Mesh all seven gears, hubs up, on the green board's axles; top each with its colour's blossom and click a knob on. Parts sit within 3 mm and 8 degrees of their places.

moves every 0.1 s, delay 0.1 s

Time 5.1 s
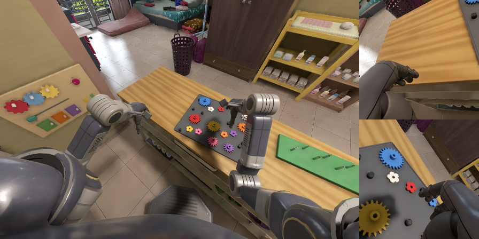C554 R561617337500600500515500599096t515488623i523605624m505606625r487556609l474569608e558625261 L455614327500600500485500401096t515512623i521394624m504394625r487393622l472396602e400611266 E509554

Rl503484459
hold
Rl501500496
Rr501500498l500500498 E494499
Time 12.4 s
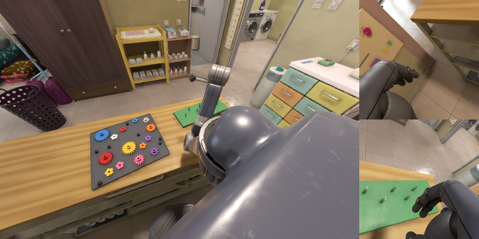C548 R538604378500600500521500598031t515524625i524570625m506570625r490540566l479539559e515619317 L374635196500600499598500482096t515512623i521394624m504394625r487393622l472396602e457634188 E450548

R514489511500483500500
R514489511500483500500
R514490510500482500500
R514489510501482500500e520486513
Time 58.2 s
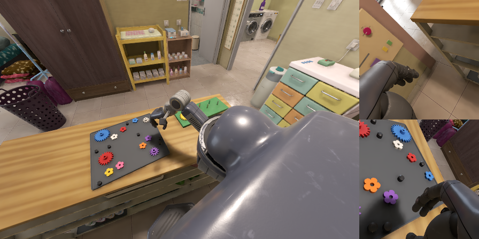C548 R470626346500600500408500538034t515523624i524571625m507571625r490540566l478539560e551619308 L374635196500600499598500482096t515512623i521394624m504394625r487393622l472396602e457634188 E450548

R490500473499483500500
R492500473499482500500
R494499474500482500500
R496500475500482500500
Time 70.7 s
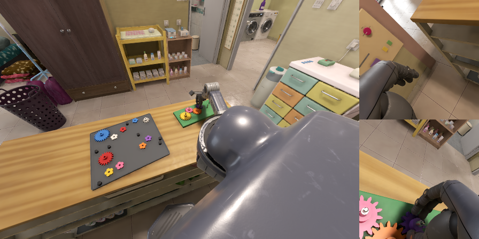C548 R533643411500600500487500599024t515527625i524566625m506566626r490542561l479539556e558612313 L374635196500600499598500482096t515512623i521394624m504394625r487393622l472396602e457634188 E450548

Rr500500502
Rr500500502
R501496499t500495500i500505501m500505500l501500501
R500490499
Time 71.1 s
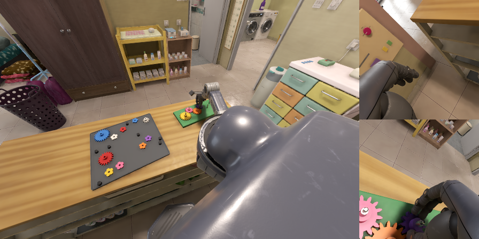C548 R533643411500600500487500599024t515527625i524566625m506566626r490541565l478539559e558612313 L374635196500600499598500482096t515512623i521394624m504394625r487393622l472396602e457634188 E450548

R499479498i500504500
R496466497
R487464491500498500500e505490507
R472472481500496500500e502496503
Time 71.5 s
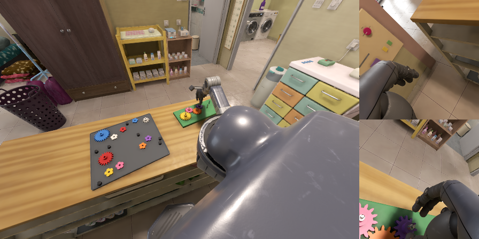C548 R532632411500600500487500599034t515522625i524571625m506571626r490541566l479539559e559609315 L374635196500600499598500482096t515512623i521394624m504394625r487393622l472396602e457634188 E450548

R462484474500494500500e497504498
R457493472500493500500e492508497
R456498471500493500500e490509497
R455500470500493500500e489509498
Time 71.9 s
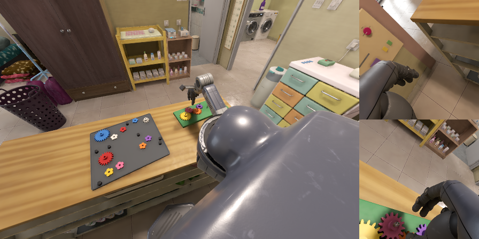C548 R515626400500600500478500597034t515522625i524571625m506571626r490541566l479539559e558610315 L374635196500600499598500482096t515512623i521394624m504394625r487393622l472396602e457634188 E450548

R455500471500493500500e488508499
R456499471499493500500e488506501
R456499470499493501500e487505503
R456499471500493501500e487504504
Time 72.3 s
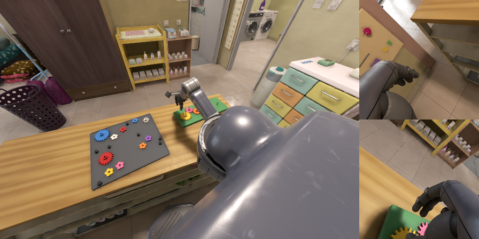C548 R496626388500600500467500595034t515522625i524571625m506571626r490541566l479539559e553614315 L374635196500600499598500482096t515512623i521394624m504394625r487393622l472396602e457634188 E450548

R456500470500493500500
R457499470500493500500
R457499469500493500500
R457499469500493500500e483499509
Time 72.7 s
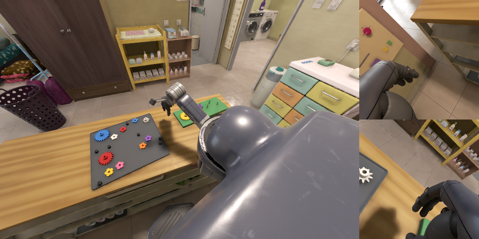C548 R479626377500600500459500591034t515522625i524571625m506571626r490541566l479539559e546615316 L374635196500600499598500482096t515512623i521394624m504394625r487393622l472396602e457634188 E450548

R458500468500493500500e482498510
R459499468500493500500e480498510
R459499467499493501500e477498510
R459499467500493501500e475496510
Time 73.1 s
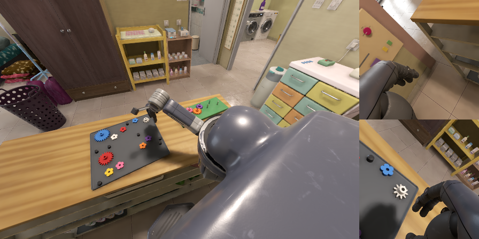C548 R458626361500600500448500586034t515522625i524571625m506571626r490541566l479539559e538615321 L374635196500600499598500482096t515512623i521394624m504394625r487393622l472396602e457634188 E450548

R459500467500493500500e473495510
R459499467500493500500e471494509
R460499466500493500500e470494508
R461500465500493500500e468494506
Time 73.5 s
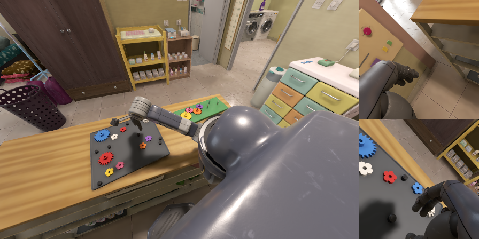C548 R440626347500600500440500580034t515522625i524571625m506571626r490541566l479539559e526613325 L375635196500600499598500482096t515512623i521394624m504394625r487393622l472396602e458634189 E450548

R461500465500493501500e467494505
R461499465500493501500e466492503
R462499464500493501500e465491501
R462499464500493500500
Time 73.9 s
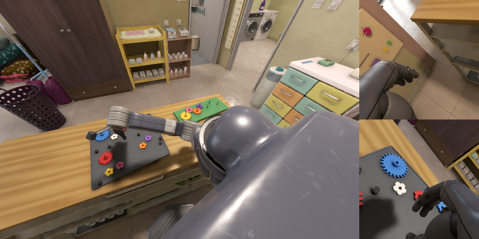C548 R422626331500600500431500573034t515522625i524571625m506571626r490541566l479539559e512610327 L375635196500600499598500482096t515512623i521394624m504394625r487393622l472396602e458634188 E450548

R462502464500492500500
R463505465500492501500
R470515471499494501500
R481528481e490504490
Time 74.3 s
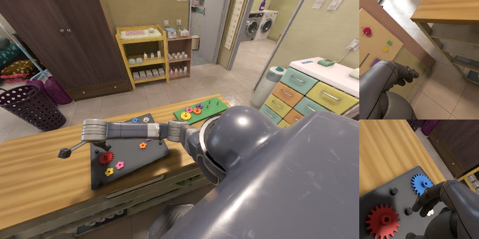C548 R406628316500600500424500565034t515522625i524571625m506571626r490541566l479539559e496606325 L375635196500600499598500482096t515512623i521394624m504394625r487393622l472396602e458634188 E450548

R491532490500499501500
R498524497
R501513500
R502505500500500500500
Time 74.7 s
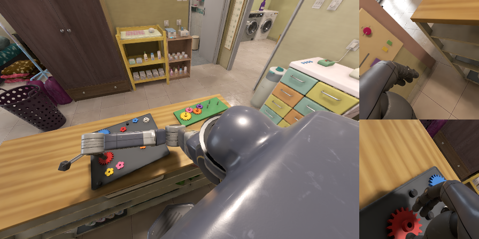C548 R401640312500600500423500563034t515522625i524571625m506571626r490541566l479539559e494609321 L375635196500600500598500482096t515512623i521394624m504394625r487393622l472396602e458634188 E450548

hold
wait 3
R501499501
hold
hold
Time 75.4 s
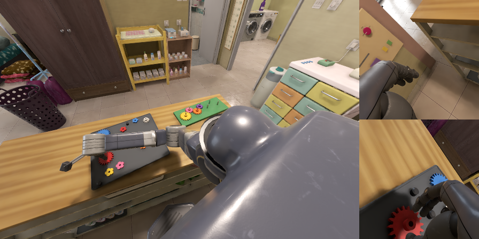C548 R402640313500600500423500563034t515522625i524571625m506571626r490541566l479539559e495609321 L375635196500600500598500482096t515512623i521394624m504394625r487393622l472396602e458634188 E450548

R501500500
hold
Rt500506500i500496500m500495500
R501504499t500507500
R501509499i500496500m500494500
R501512500t500505500i500495500m500494500
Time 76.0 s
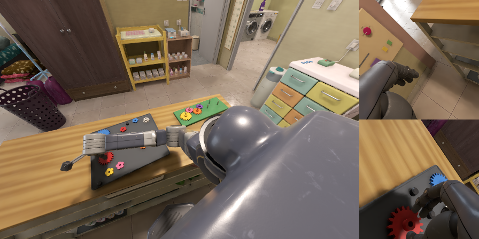C548 R402641313500600500423500563027t515526625i524568625m506568626r490541566l479539559e495610321 L375635196500600500598500482096t515512623i521394624m504394625r487393622l472396602e458634188 E450548

R501511500t500504500m500494500
R500506500t500504500i500495500m500494500
Rt500505500i500495500m500494500
Rt500500499i500495500m500500499
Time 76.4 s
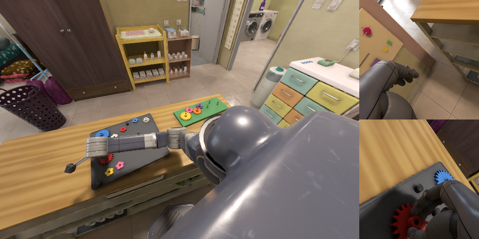C548 R401646313500600500423500563016t515531625i524563625m506561626r490541566l479539559e496611319 L375635196500600500598500482096t515512623i521394624m504394625r487393622l472396602e458634188 E450548

Rt500500499i500497500
Rt501506498i499499499m500496498
Rt501512498i499498499m500494499r500500497l500500498
Rt501511498m500494499
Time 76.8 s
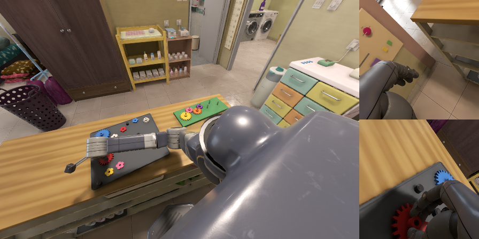C548 R401646313500600500423500563015t515531624i524560626m506561625r490541566l479539559e496611319 L375635196500600500598500482096t515512623i521394624m504394625r487393622l472396602e458634188 E450548

Ri499496499r500500497l501500497
Rr500500497
Rl501501498
Rr500500497l500500498
hold
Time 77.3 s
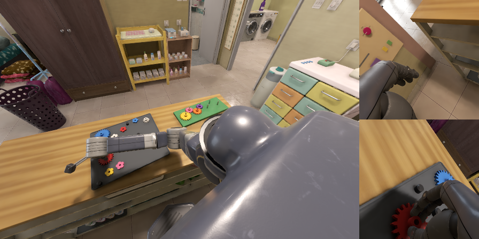C548 R401646313500600500423500563013t515533625i524561625m506560626r490541561l479540555e496611320 L375635196500600500598500482096t515512623i521394624m504394625r487393622l472396602e458634188 E450548

R501499500r500500497l500500498
R501493500
R501484500
R502469500m500494497r500501498l500501499e493488509
R505459503e492484512
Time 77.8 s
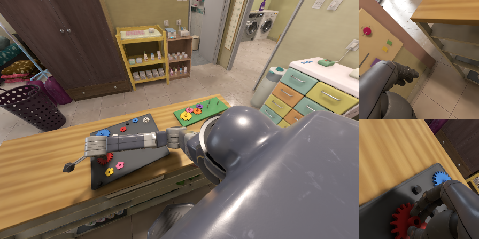C548 R401643313500600500423500563013t515533625i524561625m506560626r490540558l479540553e495610320 L375635196500600500598500482096t515512623i521394624m504394625r487393622l472396602e458634188 E450548

R516461514500502500500e503489513
R529471524500505500500t499509498r499501499l500501499e517496512
R537485532500507500500t499510497e529503510
R541495536500507500500t499511496m500494497r499501499l500501499e535508506
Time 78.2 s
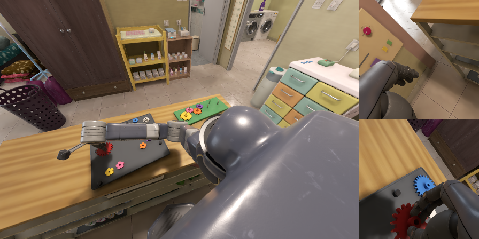C548 R408627319500600500425500566013t516532625i524561625m506559625r490542557l478541552e497606326 L375635196500600500598500482096t515512623i521394624m504394625r487393622l472396602e458634188 E450548

R542500536500507500500t500512496i499495498m500493497r500501499e537511503
R542500536500507500500t499510497i500496499e537509501
R542500535500507499500t499508498i500497499m500494498
R542499535500507499500
